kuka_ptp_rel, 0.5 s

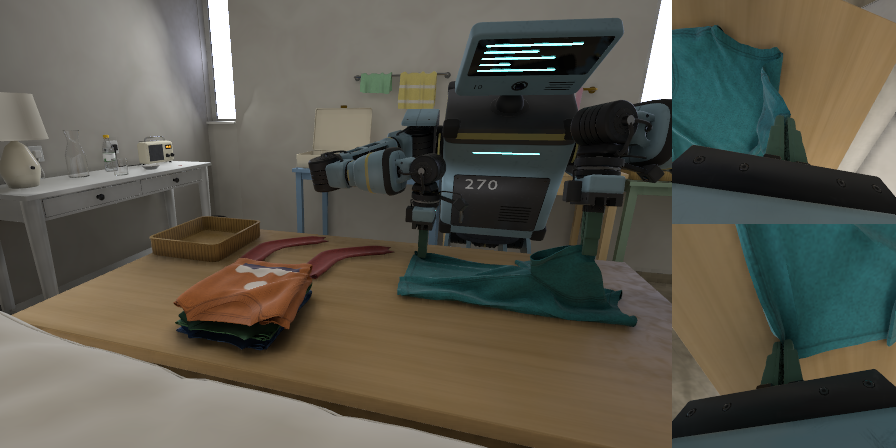R joints 105 47 -75 125 80 -98 -14, 422 -191 28, -1 -1 -100, 100 -2 -1, 3. L joints 123 21 -77 80 78 -96 -34, 626 102 137, 20 0 -98, 98 -3 20, 3. Torso joints 299. Base. Camera 1346 -122 354, -92 -29 -27, -31 95 0

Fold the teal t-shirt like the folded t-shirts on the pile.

R: GRIP(4.5)
L: PTP_REL {A1 0.78, A2 -4.62, A3 -0.11, A4 -11.77, A5 -1.87, A6 2.10, A7 -7.06}
L: GRIP(4.5)
